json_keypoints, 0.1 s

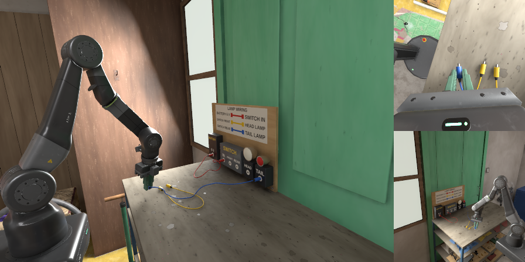R 407 172 49, -13 21 -97, 86 52 0, 13. Base. Camera 354 -707 450, 31 93 -20, 94 -33 -7
{"arm": {"points": [421.8, 146.4, 165.6, 392.7, 163.4, 49.2, 420.7, 180.3, 49.3]}, "base": [0.0, 0.0, 0.000]}

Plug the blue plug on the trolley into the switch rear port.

{"arm": {"points": [439.3, 139.1, 188.3, 416.0, 166.2, 73.3, 434.6, 174.5, 73.3]}}
